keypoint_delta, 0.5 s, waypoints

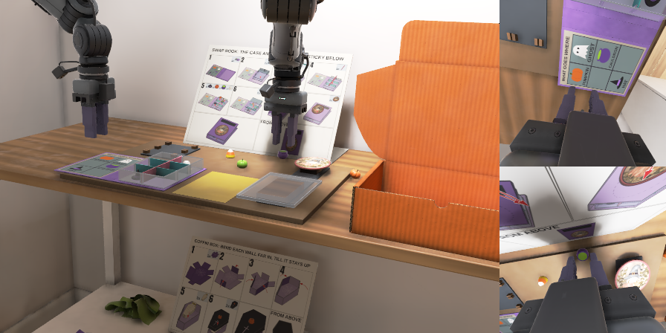R 95 317 1351, 0 100 0, 91 0 -41, 28. L -350 294 1282, 0 100 0, -41 0 -91, 29. Base. Camera 376, 1 28 96, 100 -3 0

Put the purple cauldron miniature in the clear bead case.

R499523500 L500500500
